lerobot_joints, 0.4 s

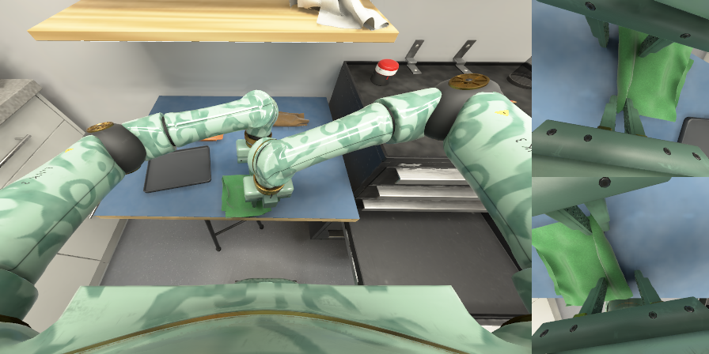R joints 95 14 -108 114 97 -84 120, 366 3 835, 6 8 -100, 15 -99 -7, 49. L joints 79 11 -84 82 122 -121 -59, 454 30 836, -22 8 -97, -15 98 11, 14. Torso joints 281. Base. Head 0 58. Camera 158 0 1301, 53 0 -85, 0 -100 0
{"right_j1.pos": 95.1, "right_j2.pos": 13.6, "right_j3.pos": -108.2, "right_j4.pos": 114.4, "right_j5.pos": 97.3, "right_j6.pos": -84.0, "right_j7.pos": 120.4, "right_grip.pos": 44, "left_j1.pos": 79.1, "left_j2.pos": 11.2, "left_j3.pos": -83.6, "left_j4.pos": 81.7, "left_j5.pos": 121.5, "left_j6.pos": -121.1, "left_j7.pos": -59.2, "left_grip.pos": 12, "t1.pos": 280.9, "forward.pos": 0.0, "left.pos": 0.0, "turn_left.pos": 0.0, "pan.pos": -0.1, "tilt.pos": 58.0}

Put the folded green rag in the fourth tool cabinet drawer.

{"right_j1.pos": 95.0, "right_j2.pos": 13.6, "right_j3.pos": -108.3, "right_j4.pos": 114.3, "right_j5.pos": 97.1, "right_j6.pos": -84.0, "right_j7.pos": 120.3, "right_grip.pos": 44, "left_j1.pos": 79.2, "left_j2.pos": 11.6, "left_j3.pos": -84.0, "left_j4.pos": 82.0, "left_j5.pos": 121.7, "left_j6.pos": -121.3, "left_j7.pos": -59.0, "left_grip.pos": 6, "t1.pos": 280.7, "forward.pos": 0.1, "left.pos": -0.2, "turn_left.pos": 0.0, "pan.pos": -0.1, "tilt.pos": 58.0}
